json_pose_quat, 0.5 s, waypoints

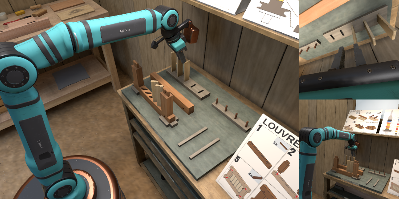R 780 4 204, 33 -7 -94, 19 98 0, 24. Base. Camera 246 -649 771, 33 64 -70, 84 -54 -9
{"arm": {"position": [0.780, 0.004, 0.204], "rotation": [0.169, 0.093, 0.981, -0.017], "gripper": 0.024}, "base": [0.000, 0.000, 0.000]}

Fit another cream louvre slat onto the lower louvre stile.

{"arm": {"position": [0.828, 0.017, 0.195], "rotation": [0.174, 0.002, 0.985, 0.000]}}
